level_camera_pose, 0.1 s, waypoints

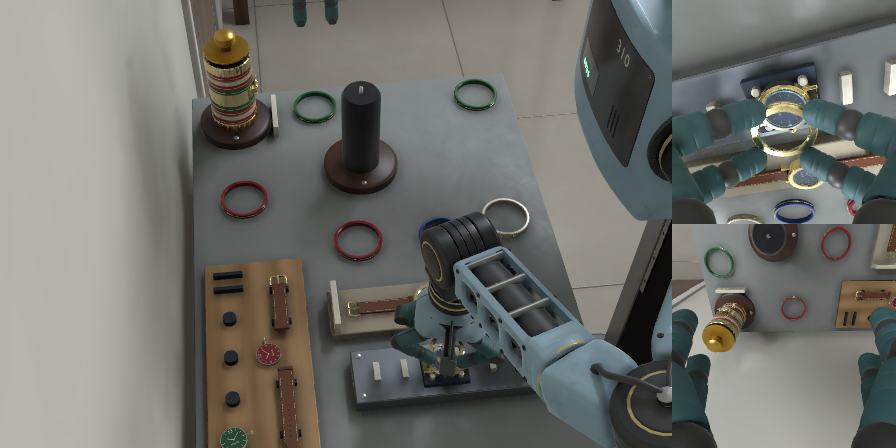R -40 694 959, 0 100 0, 10 0 -99, 112, tips 19 -66 131, 19 66 131, -19 66 131, -19 -66 131. L 120 1001 622, 1 100 5, -99 0 16, 20, tips 19 18 109, 19 -18 109, -19 -19 109, -19 19 109. Base. Camera 1057, -1 77 64, 100 2 0
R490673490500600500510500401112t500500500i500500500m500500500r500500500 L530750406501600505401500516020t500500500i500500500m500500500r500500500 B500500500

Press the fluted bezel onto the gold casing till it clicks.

L530750405501600505401500515005t500497499i500504498m500506496r500495497
